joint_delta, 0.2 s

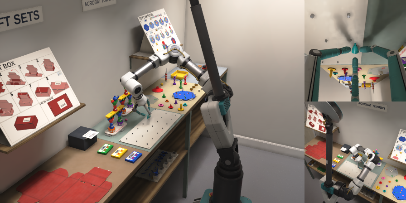R joints 142 16 -125 92 -72 99 -84, 571 -144 38, -4 -57 -82, 83 -48 29, 25, tips 0 -19 199, 17 10 199, -16 9 199. Torso joints 127. Camera -229 1682 1002, 35 -84 -40, -92 -39 0

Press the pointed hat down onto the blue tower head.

R497507494513489491509501t500499500i500500500m500501500
